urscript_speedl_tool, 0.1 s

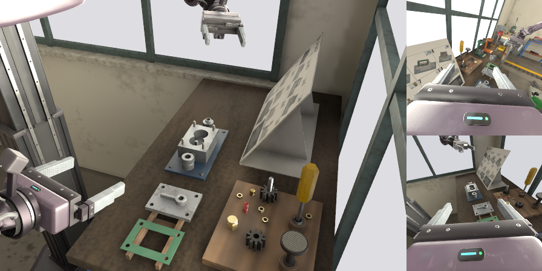R -194 404 424, 48 29 83, 86 3 -51, 110. L 62 347 910, 11 21 -97, -98 -11 -14, 92. Base. Camera 1463, 0 60 80, 100 0 0

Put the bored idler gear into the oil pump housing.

speedl(in_tool([0.000, 0.000, 0.000, 0.00, 0.00, 0.00]), a=5) # right
rq_move(0) # right
speedl(in_tool([-0.044, -0.001, 0.188, 0.19, -0.24, -0.01]), a=5) # left
rq_move(124) # left
set_base([0.000, 0.000, 0.00])
